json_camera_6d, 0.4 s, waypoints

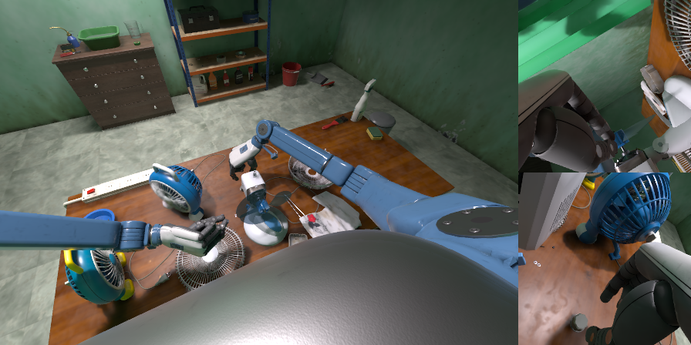R -77 20 1042, 0 64 77, -97 18 -16, 26, tips 21 33 177, 21 99 178, 9 62 106, -14 57 93, -30 56 85. L -128 171 746, 67 -43 61, -72 -59 37, 0, tips 21 -56 176, 24 -73 178, 9 -62 97, -14 -58 86, -30 -57 78. Camera 915, 0 -64 -77
{"right": {"position": [-0.077, 0.020, 1.042], "rotation": [0.243, 0.745, -0.621, -0.970, 0.184, -0.158], "gripper": 0.026, "thumb": [0.021, 0.033, 0.177], "index": [0.021, 0.099, 0.178], "middle": [0.009, 0.062, 0.106], "ring": [-0.014, 0.057, 0.093], "little": [-0.030, 0.056, 0.085]}, "left": {"position": [-0.128, 0.171, 0.746], "rotation": [-0.196, 0.685, 0.702, -0.717, -0.588, 0.373], "gripper": 0.000, "thumb": [0.021, -0.056, 0.176], "index": [0.024, -0.073, 0.178], "middle": [0.009, -0.062, 0.097], "ring": [-0.014, -0.058, 0.086], "little": [-0.030, -0.057, 0.078]}}

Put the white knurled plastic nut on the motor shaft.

{"right": {"position": [-0.076, 0.052, 1.076], "rotation": [0.242, 0.745, -0.622, -0.970, 0.184, -0.158], "gripper": 0.026, "thumb": [0.021, 0.033, 0.177], "index": [0.021, 0.099, 0.178], "middle": [0.009, 0.062, 0.106], "ring": [-0.014, 0.057, 0.094], "little": [-0.030, 0.056, 0.085]}, "left": {"position": [-0.128, 0.171, 0.745], "rotation": [-0.196, 0.685, 0.702, -0.717, -0.588, 0.374], "gripper": 0.000, "thumb": [0.021, -0.059, 0.175], "index": [0.024, -0.071, 0.177], "middle": [0.009, -0.062, 0.097], "ring": [-0.015, -0.058, 0.086], "little": [-0.030, -0.057, 0.078]}}
